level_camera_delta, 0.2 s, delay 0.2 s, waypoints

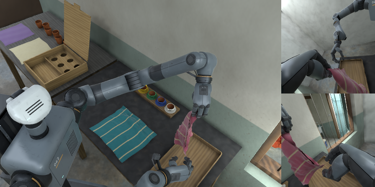R 177 929 475, 19 56 81, 97 1 -23, 25, tips 17 27 123, 25 68 124, 6 69 124, -15 69 121. L 234 771 608, 0 100 -8, 10 8 99, 0, tips 14 -41 124, 24 -51 125, 6 -52 127, -13 -47 121. Base. Camera 1945, 0 73 68, 100 0 0

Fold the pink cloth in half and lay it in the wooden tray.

R504502504502498499499i500500500m500500500r500500500 L499500501499506500500t506475490i499513494m500511495r500500500 B500500500
